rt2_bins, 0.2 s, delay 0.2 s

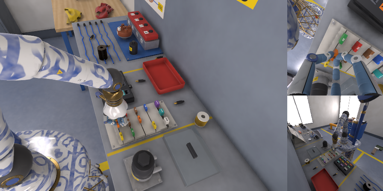R 356 174 61, 1 0 -100, 97 24 1, 3, tips 0 -11 144, 4 7 142, -5 7 143. Camera 384 -188 677, 13 62 -77, 99 -14 5

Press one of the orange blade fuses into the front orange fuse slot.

0 121 161 133 128 127 128 162 128 128 128 128 128 128 128 128 128
